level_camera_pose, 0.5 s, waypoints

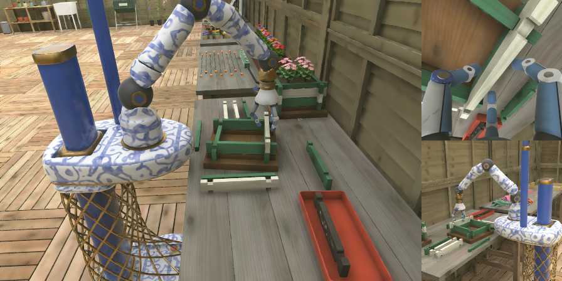R 197 538 1065, 2 100 -2, 99 -2 -14, 63, tips 0 -28 146, 39 22 147, -39 22 147. Base. Camera 661, -3 49 87, 100 5 0
R549635516502600498599498486063t500500500i500500500m500500500 B500500500

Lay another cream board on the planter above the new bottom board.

R542626531502600498599498488063
